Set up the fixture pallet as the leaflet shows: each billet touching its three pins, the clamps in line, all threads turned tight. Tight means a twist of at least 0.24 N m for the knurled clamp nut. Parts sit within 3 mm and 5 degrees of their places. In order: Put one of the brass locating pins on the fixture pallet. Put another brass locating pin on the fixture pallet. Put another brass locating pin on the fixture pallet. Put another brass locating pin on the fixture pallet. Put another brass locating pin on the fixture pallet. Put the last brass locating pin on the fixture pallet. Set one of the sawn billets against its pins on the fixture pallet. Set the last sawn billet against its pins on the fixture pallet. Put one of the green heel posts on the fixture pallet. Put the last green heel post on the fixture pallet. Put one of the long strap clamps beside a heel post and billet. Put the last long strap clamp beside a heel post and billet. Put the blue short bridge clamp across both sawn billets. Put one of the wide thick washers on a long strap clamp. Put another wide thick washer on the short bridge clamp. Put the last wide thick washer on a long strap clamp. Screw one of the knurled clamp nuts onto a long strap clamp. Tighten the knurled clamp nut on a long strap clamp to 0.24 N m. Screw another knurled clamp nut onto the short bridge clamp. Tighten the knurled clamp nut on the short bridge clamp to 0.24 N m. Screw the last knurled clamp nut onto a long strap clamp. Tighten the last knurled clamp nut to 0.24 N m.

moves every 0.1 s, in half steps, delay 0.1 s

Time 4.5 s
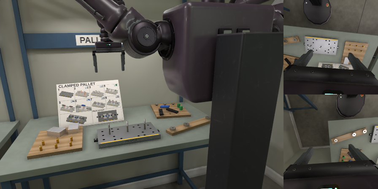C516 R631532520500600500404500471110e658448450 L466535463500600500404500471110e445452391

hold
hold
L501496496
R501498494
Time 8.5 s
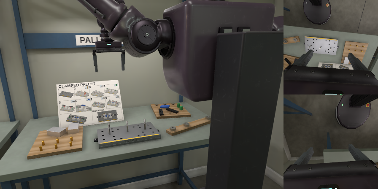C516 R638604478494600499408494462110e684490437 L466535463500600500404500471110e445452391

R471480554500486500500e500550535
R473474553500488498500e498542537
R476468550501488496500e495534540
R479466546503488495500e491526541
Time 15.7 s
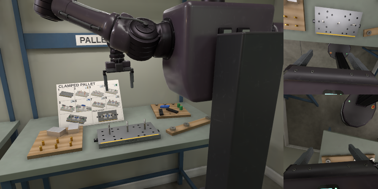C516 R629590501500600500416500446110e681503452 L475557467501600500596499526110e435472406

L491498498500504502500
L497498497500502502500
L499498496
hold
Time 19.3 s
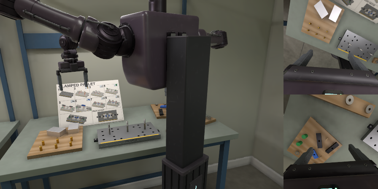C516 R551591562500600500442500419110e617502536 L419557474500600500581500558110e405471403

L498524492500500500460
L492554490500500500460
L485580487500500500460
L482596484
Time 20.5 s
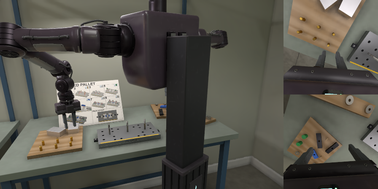C516 R551591562500600500442500419110e617502536 L410610466500600499581500559030e398503404

L497526495
L500508498
hold
L502498498
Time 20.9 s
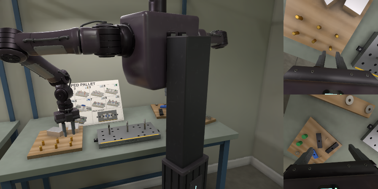C516 R551590562500600500442500419110e617502536 L409615465500600500581500559030e398504405

hold
hold
hold
L502498500
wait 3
L499518496
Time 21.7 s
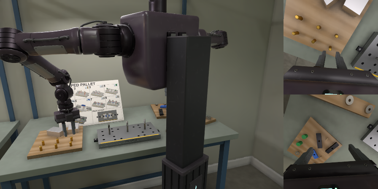C516 R551590562500600500442500419110e617502536 L409615466500600500581500559030e398504405

L499538496
L501546496
L500544498
L500538498
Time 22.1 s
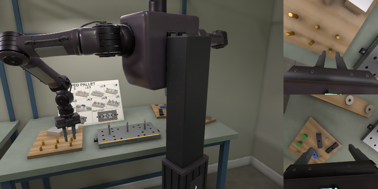C516 R551590562500600500442500419110e617502536 L409625465500600500581500559030e398508408

L502530498
L502516498
hold
hold
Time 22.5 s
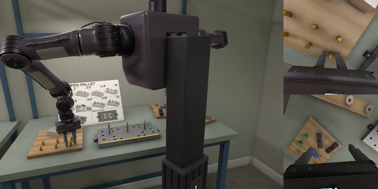C516 R551590562500600500442500419110e617502536 L409629465500600500581500559030e398509410

L500498498500500500470
hold
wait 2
L502500498
hold
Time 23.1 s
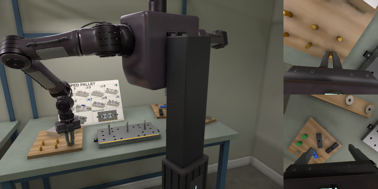C516 R551590562500600500442500419110e617502536 L409629465500600500581500559011e398509410

hold
hold
hold
L502478498
L502454498
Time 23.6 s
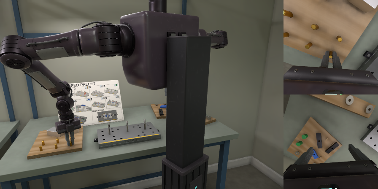C516 R551590562500600500442500419110e617502536 L409627465500600500581500559011e398509409

L504428499
L513412503
L536412516
L559426528
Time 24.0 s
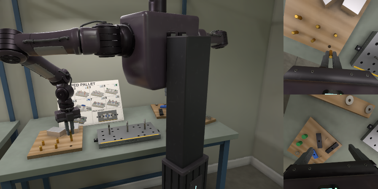C516 R551590562500600500442500419110e617502536 L412610467500600501581500559011e398503404

L578454538
L590480546
L595494549500502500500
L595498549e504506602
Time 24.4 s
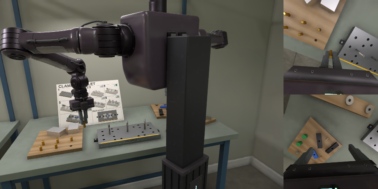C516 R551591562500600500442500419110e617502536 L431603477500600500581500558011e397503419

L596498546e514504608
L598498544
L596500546
L594500547
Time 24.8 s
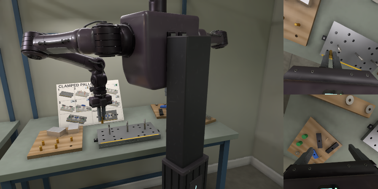C516 R552590562500600500442500419110e617502536 L452604488500600500581500558011e402505443

L594498547e552502605
L594498547e565488606
L594498547e568500593
L594500545e571514580
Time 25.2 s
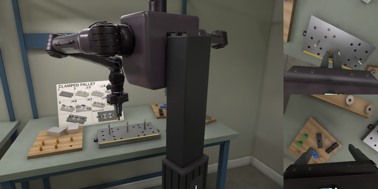C516 R552591562500600500442500419110e617502536 L474603499500600500581500558011e415506465

L594506543e576516573
L590516544e581510568
L576542536e578522554
L557564528
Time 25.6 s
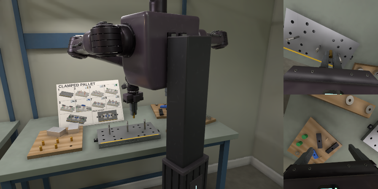C516 R552590562500600500442500419110e617503536 L493609508500600499581501558011e432509480

L532564515
L511552502
L500528498
L499508496
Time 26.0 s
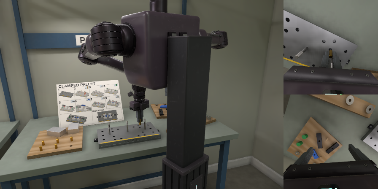C516 R551591562500600500442500419110e617502536 L498620511500600500581500558011e439516482

hold
hold
L499500496
L499504496
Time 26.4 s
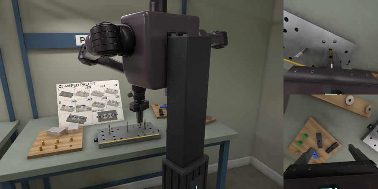C516 R552591562500600500442500419110e617502536 L498620511500600500581500558011e439517482

L499510496
L499514496
L499516496
L500516498
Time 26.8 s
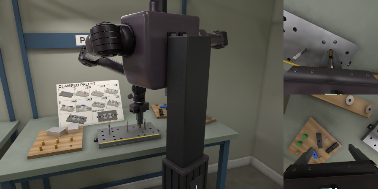C516 R552590562500600500442500419110e617502536 L497623510500600500581500558011e439518482

L500518498
L500520498
L500512498
hold
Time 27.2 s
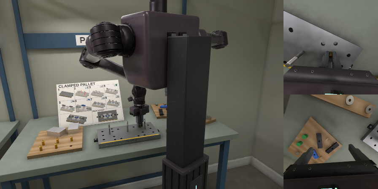C516 R552590562500600500442500419110e617502536 L497627511500600500581500558011e440520482

hold
L499502496500500500518
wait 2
L500500498
hold
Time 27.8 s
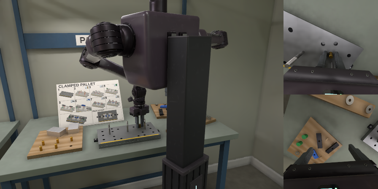C516 R552591562500600500442500419110e617502536 L497627510500600500581500558029e440521482

hold
L499484496
L499458496
L488436492
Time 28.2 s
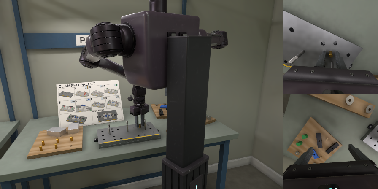C516 R552591562500600500442500419110e617502536 L497623510500600500581500558029e439518482

L468424487
L442432478
L417458467e429460456
L401478463e424466443
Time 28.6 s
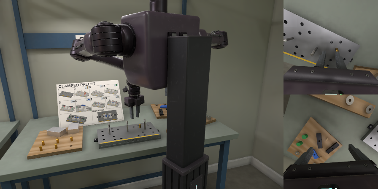C516 R552590562500600500442500419110e617502536 L486610506500600500581500558029e426509475

L397486461e426472435
L397490461e433478429
L399490461e436476422
L399490461e443476420
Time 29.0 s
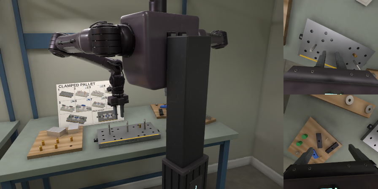C516 R551590562500600500442500419110e617502536 L463607498500600500581500558029e410503459

L397490461e453476418
L397488461500498500500
L397488461
L397490461
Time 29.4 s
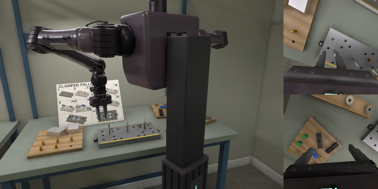C516 R551590562500600500442500419110e617502536 L440605490500600500581500559029e401498439

L398490463
L399492461e488486427
L398496463e493496432
L409516467e494520446
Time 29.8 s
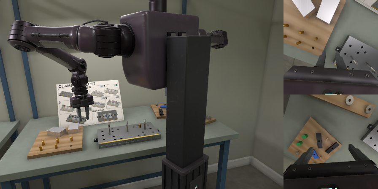C516 R551591562500600500442500419110e617503536 L417603483500600500581500559029e398496422

Re495500505 L424548470
L446564479
L475562489
L493540495e501526506
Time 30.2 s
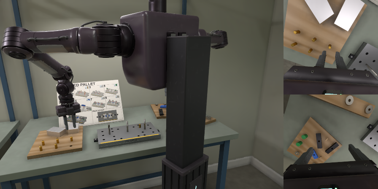C516 R551590562500600500442500419110e617502536 L405615478500600500581500559029e397503418

hold
L502502498
hold
hold
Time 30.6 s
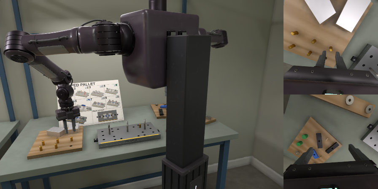C516 R552590562500600500442500419110e617501536 L405617478500600500581500559029e397505418

L500516500
L500532500
L502536498
L502534498
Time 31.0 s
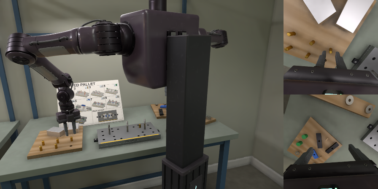C516 R551590562500600500442500419110e617501536 L405623478500600500581500559029e398508420

L502530498
L502526498
L500514498
hold
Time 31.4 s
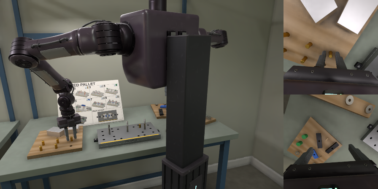C516 R551590562500600500442500419110e617501536 L405629478500600500581500559029e398511422

hold
L502498498500500500471
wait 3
L500500498
hold
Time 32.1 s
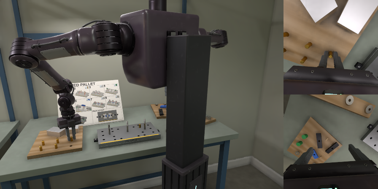C516 R551590562500600500442500419110e617501536 L405629478500600500581500559011e398511422

hold
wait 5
L500480498
L502454498
L508428498
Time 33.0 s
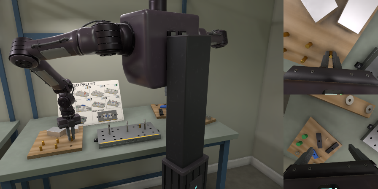C516 R551590562500600500442500419110e617501536 L405626478500600500581500559011e398509420

L518412500
L538410504e497464488
L559420507e497466505
L581442513
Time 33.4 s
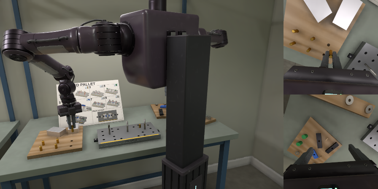C516 R551590562500600500442500419110e617501536 L411608479500600500581500559011e397501416

L598466515
L604486516
L604498516
L605504513
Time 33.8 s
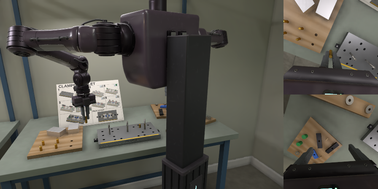C516 R551590562500600500442500419110e617501536 L432601483500600500581500559011e398501428

L605506513e519510586
L606506515
L604504516
L604504516
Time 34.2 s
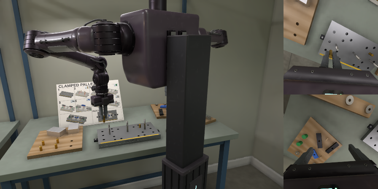C516 R552590562500600500442500419110e617501536 L455602487500600500581500559011e404505447

L604504516e557500600
L605506513e567496600
L603506514e576498592
L602510514e584500584
